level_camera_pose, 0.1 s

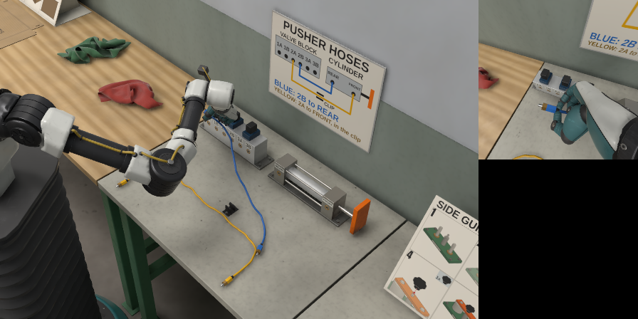R -92 1184 1451, -53 83 18, 68 28 68, 0, tips 18 36 105, 19 51 107, 6 45 62, -11 43 56, -22 42 51. Base. Camera 1361, 0 68 73, 100 0 0
R477796613447583518568528568000t500500500i500500500m500500500r500500500l500500500 B500500500

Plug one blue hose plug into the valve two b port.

R478799616462586533589525538001t503526482i506476479r500499500l501499500
